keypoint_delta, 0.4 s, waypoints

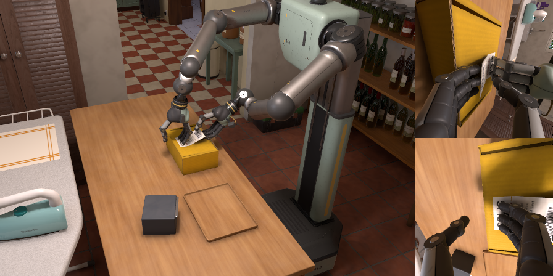R -134 888 1366, -18 98 -8, 91 20 36, 53, tips 0 -36 145, 23 34 147, 0 35 147, -23 36 147. L -23 882 1411, -78 53 -32, -49 -85 -21, 19, tips 0 26 145, 23 -16 147, 0 -11 145, -23 -16 147. Base. Camera 998, 0 54 84, 100 0 0

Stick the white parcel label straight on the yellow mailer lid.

R501509502494498496502502499t500500500i500506502m500503500r500501500 L504500500501504504497497501t500501500i500499500m500501499r500499500 B500500500
